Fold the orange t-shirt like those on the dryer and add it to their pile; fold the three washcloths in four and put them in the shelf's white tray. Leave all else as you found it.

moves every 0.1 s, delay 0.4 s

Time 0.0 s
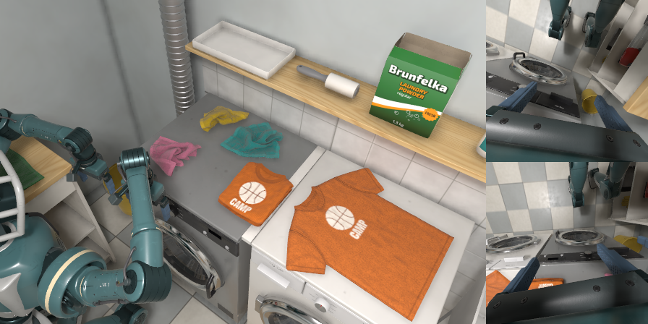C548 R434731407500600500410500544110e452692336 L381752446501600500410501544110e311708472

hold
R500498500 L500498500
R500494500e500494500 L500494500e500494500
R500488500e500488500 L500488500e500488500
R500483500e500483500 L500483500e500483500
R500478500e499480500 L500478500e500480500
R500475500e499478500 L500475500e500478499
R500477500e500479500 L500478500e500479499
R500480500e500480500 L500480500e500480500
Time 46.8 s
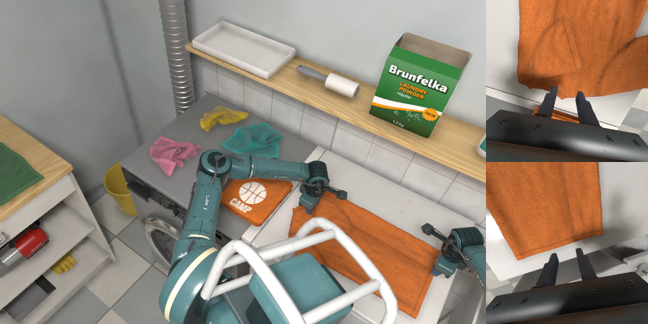C548 R647761379510599514558483580035e641693298 L560761432510598514442517420036e483691415

R486508479496500503500 L484507463496500504500e495499500
R487509479496500503500 L485509464496500503500e496500500
R487510481496500503500e502500491 L486510467496500502500
R488510483496500503500e502501492 L487510471496500502500
R491507487e501500494 L491508478497500502500
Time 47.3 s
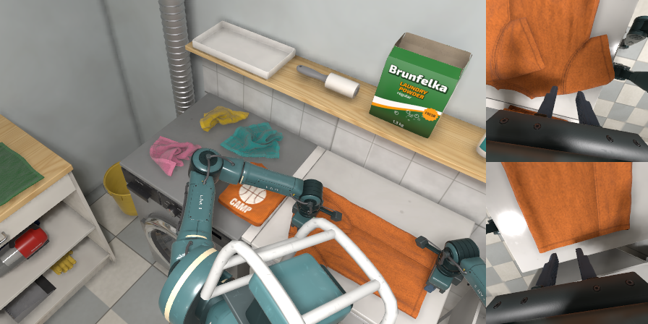C548 R640763368505600507559491580035e643693291 L552763414505600507442509419036e477690415

R495506491499500501500 L494506485
R498503496499500501500 L497504492499500501500
hold
L500500500
hold
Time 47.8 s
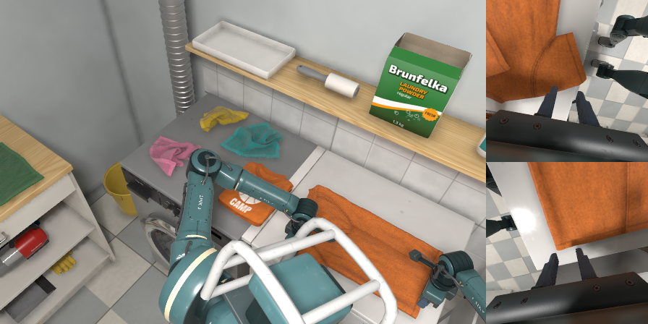C548 R633768358501600501559499581035e644694286 L545768396501600501441501419036e476691415

R500501500 L500500500
R500504500 L500503500
R500507500 L501507500
R500511500 L502511500
R500515501 L502514499
R499519501 L502517499
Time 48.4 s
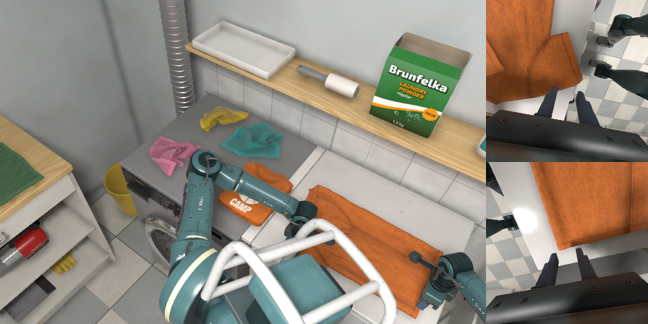C548 R633768358500600500559500581035e644694286 L545768395500600500441500419036e476692415

R499520500500499500500 L503519499
R500519500 L503518499
R500517501 L502516499
R500513501 L501513500
R500509500 L501508500
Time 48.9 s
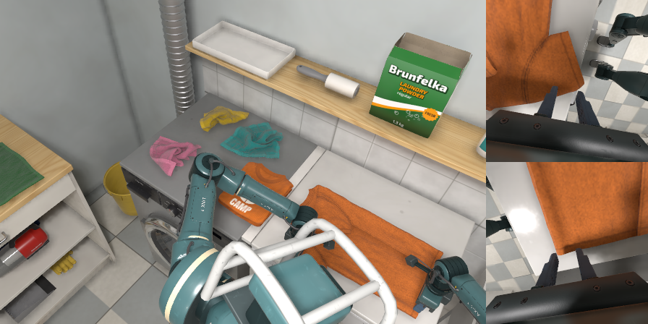C548 R633775358500600500559500581035e644698287 L545775395500600500441500419036e478695415

L501504499
hold
R500500500 L500500500
hold
hold
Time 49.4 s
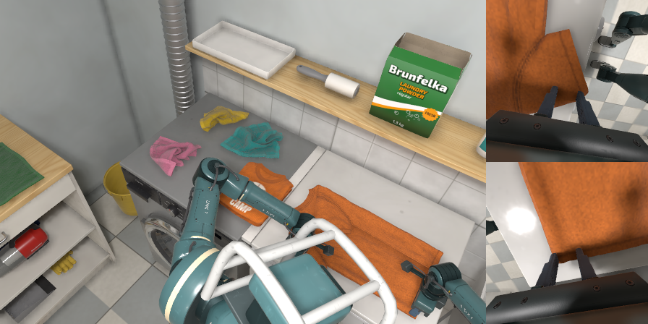C548 R633783358500600500558500581035e644701289 L546783395500600500441500419036e480699415

R500501500 L500501500
R500503500 L500502500
R500503500 L500503500
R500503500 L500503500
R500503500 L500504500
R500503500 L500504500
hold
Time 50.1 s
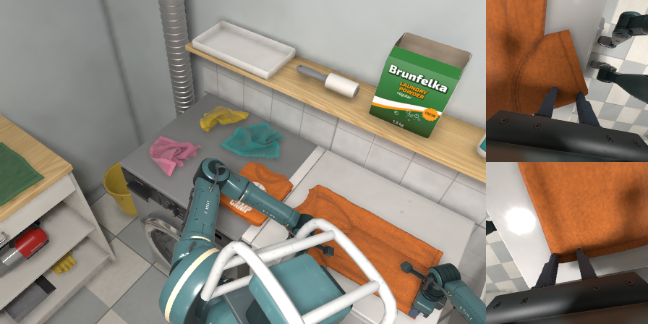C548 R633784358500600500558500581035e644702289 L547783394500600500441500419036e480700415

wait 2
R500503500500500500497 L500503500499500500497
hold
R500503500500500500497 L500503500500500501497
hold
R500503500499500500497 L499503500500500500497
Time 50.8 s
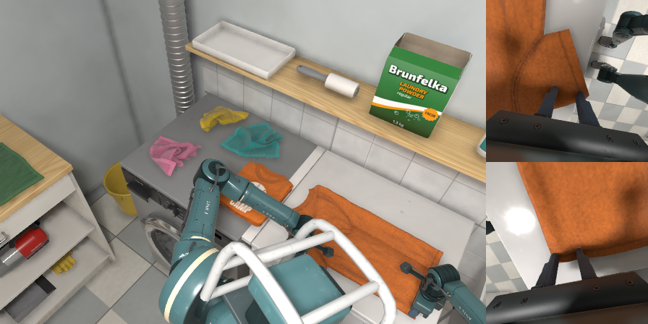C548 R633785358500600500558500581035e644702289 L547784394500600501441501419036e481700415

hold
R500503499500500501497 L499503500499500500497
hold
R500504499500500500497 L500503501500500501497
hold
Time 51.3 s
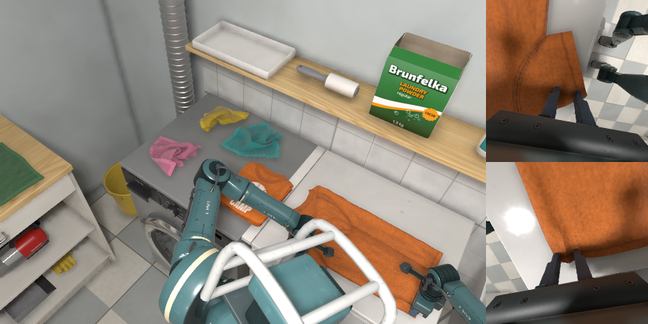C548 R633785358500600500558500581026e644702289 L547784394500600501441501419028e481700415

R500503500499500500497 L499503500500500500497
hold
R500503500500500500497 L499503500500500501497
hold
R500504499500500501497 L499503500500500500497
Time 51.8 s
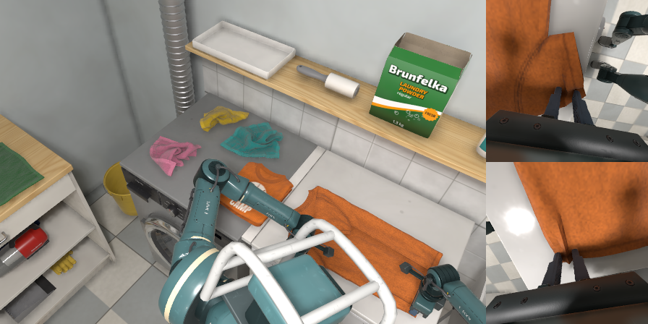C548 R632785358500600500558499581021e644702289 L547784394500600500441500419022e481700415

hold
R500503499499500500497 L500503501499500501497
hold
R500504500500500500497 L499503500500500500497
L499503500
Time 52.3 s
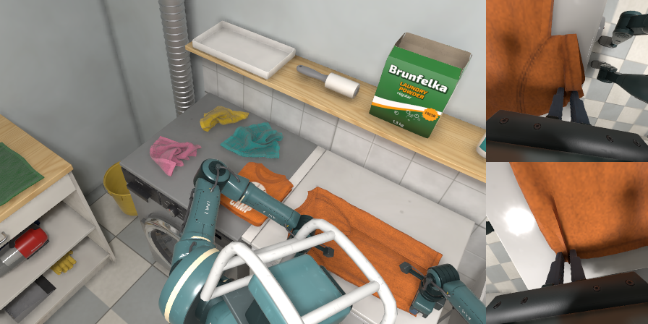C548 R632785358500600500558499581013e644702289 L547784394500600501441500419014e481700415

R500503499500500501497 L499503500500500500497
hold
hold
R500504499499500500500
hold
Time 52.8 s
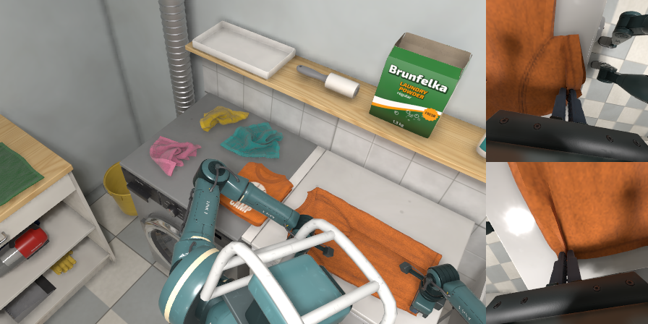C548 R632785358501600500559499581004e644702289 L547784394501600500441501419007e480700415

R500504499499500500508
R500503499
R500503499500500500508
L499504500
hold
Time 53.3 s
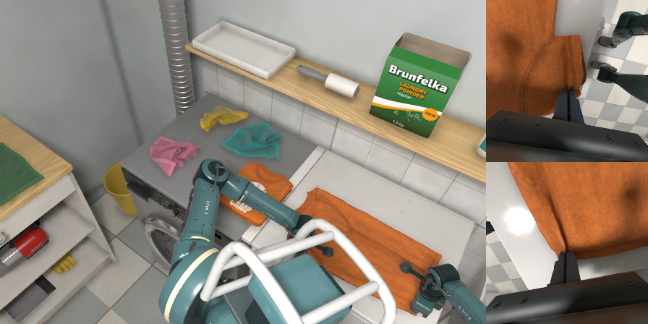C548 R632785358500600500558500581002e644702289 L547784394501600500441501419002e480700415

R500504500 L499503500
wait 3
R500503499
hold
hold
R500501499499500501504 L500500501500499501497
R500499500 L500495501
R501494500499500501500 L501487502
R501489500499500501500 L502479503500500500504
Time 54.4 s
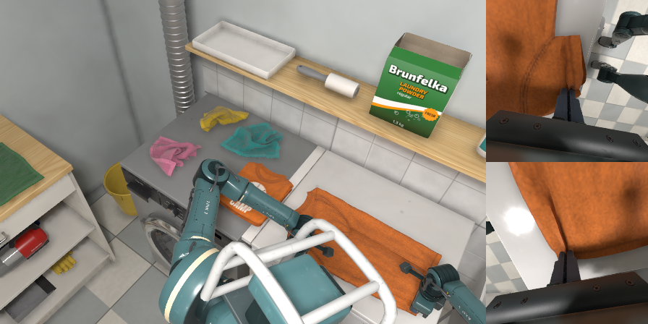C548 R632785358500600500558499581003e644702289 L547784394501600500441501419002e480700415

R501487501499500501500 L503476504
R501488502499500501500 L504476506
R502489503498500501500 L506477509500500501500
R503489504498500501500 L509478512
R503490504 L510480513
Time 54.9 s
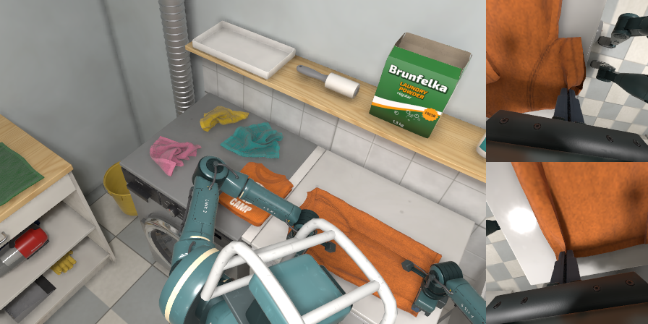C548 R633781358499600499558502581002e644701289 L547777395500600500442500419002e480698415

R503491504499500501500 L511481514
R503492504 L512483516
R503492505499500501500 L513485518
R504494505498500501500 L514488519
R504495506 L515490521501500499500
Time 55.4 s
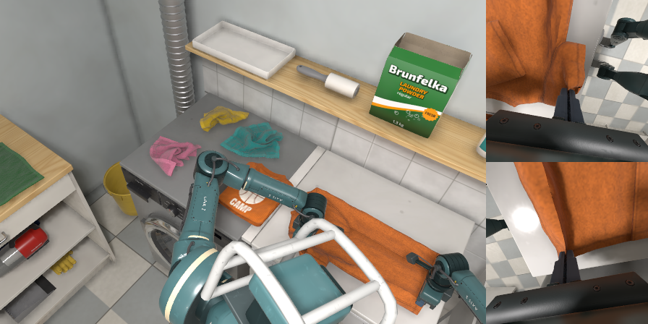C548 R634776360497600496559505581002e643699290 L551766400499600500442499419002e480692415

R504496506499500501500 L515493522e512494498
R504496506499500501500 L516495522502500499500e512497498
R505498506499500501500 L517497522502500498500e513500498
R504499507499500501500 L516500521502500498500
R504500506498500501500 L516502522502500498500
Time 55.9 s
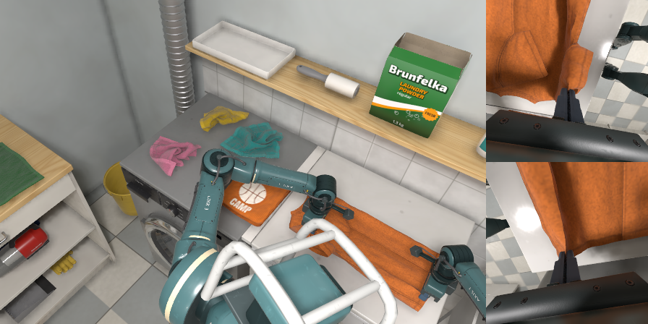C548 R636772362495600494558508581002e643698293 L558758410499600500442500419002e485690414

R505501506 L516505522502500499500
R504503506499500501500 L515508521502500499500
R504504506499500501500 L515510520503500498500
R504505506499500501500 L515512520
R504505505499500501500 L514514519502500498500
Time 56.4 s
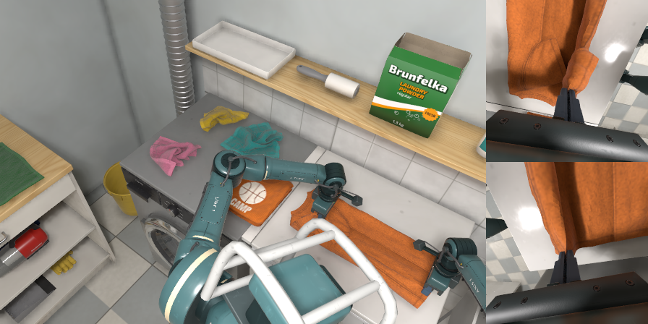C548 R639771366493599491558512580002e641698298 L567758424502600503442504419002e492690413

R504506504498500501500 L512517517502500498500
R503507504 L511519515503500498500
R502509504499500501500 L510521513
R502511503499500501500 L508523510502500499500
R502511502 L506523508502500499500
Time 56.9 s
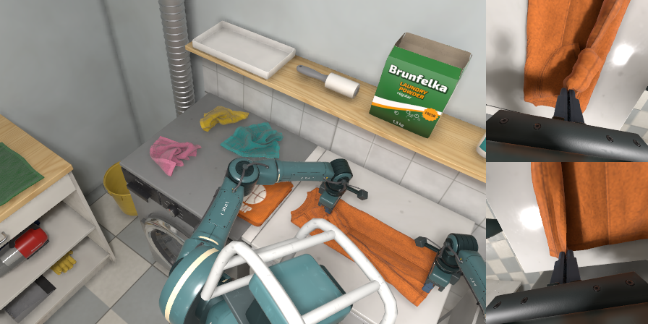C548 R641773369491599489558514580002e639700302 L575764434505600507442508419002e501695411

R501509502499500500500 L504521506502500499500
R501507501 L503517504501500499500
R501505500499500501500 L501511502
R500503500 L500505501
hold
